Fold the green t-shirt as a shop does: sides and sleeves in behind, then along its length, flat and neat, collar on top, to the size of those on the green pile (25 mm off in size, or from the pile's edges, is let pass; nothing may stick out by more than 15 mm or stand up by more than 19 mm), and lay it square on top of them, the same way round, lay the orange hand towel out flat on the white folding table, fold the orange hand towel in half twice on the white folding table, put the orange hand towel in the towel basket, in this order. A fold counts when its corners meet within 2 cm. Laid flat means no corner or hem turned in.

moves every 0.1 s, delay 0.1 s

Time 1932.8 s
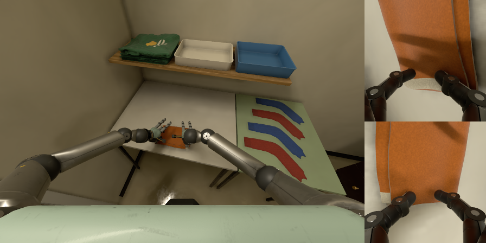C553 R506685356492588548497452588026t500477645i523603629m500521647r477603629e582623278 L465686364534579552457562434027t500523645i523400631m500478646r477398629e386603279 E500553

R499500504507495498500 L501497500
R499501503507495498500
R500501502505497499500
hold
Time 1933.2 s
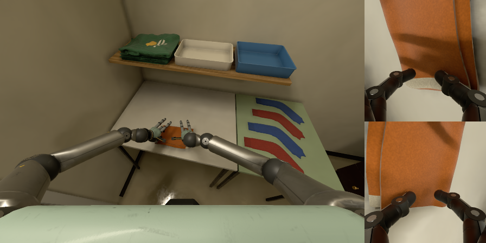C553 R505686358491582557488442581026t500477645i523603629m500521647r477603629e587618283 L465686365534579552457562434027t500523645i523400631m500478646r477398629e386602279 E500553

R501499500501500500500
hold
R500499499
hold
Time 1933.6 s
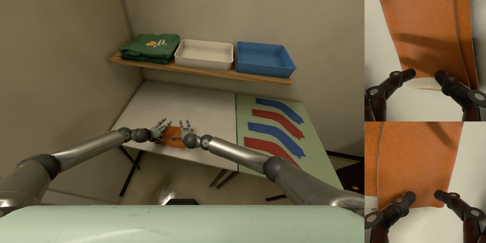C553 R505686359490581558488441580026t500477645i523603629m500521647r477603629e587617284 L465686365534579552457562434027t500523645i523400631m500478646r477398629e386602279 E500553

L501498499
hold
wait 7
R501503499 L500503499
R501506499 L500506499
